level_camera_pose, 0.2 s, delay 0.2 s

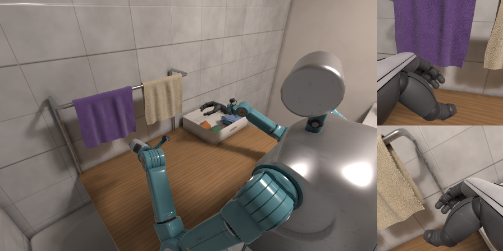R 83 491 979, -93 32 -20, -24 -8 97, 45, tips 15 17 124, 21 77 126, 4 77 125. L -199 506 664, 8 64 76, 92 25 -30, 44, tips 15 -17 124, 21 -77 125, 4 -77 125. Base. Camera 762, -1 51 86, 100 1 0
R521623495407532480476492597045t500500500i500500500m500500500 L450627416508564576592525470044t500500500i500500500m500500500 B500500500

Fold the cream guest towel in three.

R521624497403518483482496598045 L450626420515542590596516477045
